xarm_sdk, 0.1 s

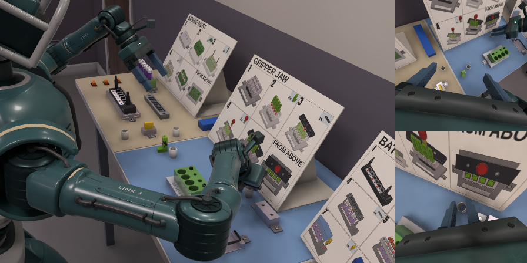R 562 -116 38, 53 38 -76, 59 -81 0, 22. L 430 232 219, 47 -40 -79, -65 -76 0, 110. Base. Camera 39 -939 692, 36 81 -46, 92 -40 3
right.set_servo_cartesian([562.3, -116.3, 37.6, 179.8, -40.8, 36.0])
right.set_gripper_position(167)
left.set_servo_cartesian([429.5, 232.3, 219.4, -179.9, -38.1, -40.6])
left.set_gripper_position(850)
base.move(0.0, 0.0, 0.0)

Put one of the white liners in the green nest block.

right.set_servo_cartesian([561.9, -116.0, 44.2, 179.8, -40.8, 35.9])
right.set_gripper_position(0)
left.set_servo_cartesian([429.6, 232.3, 219.4, -180.0, -38.2, -40.6])
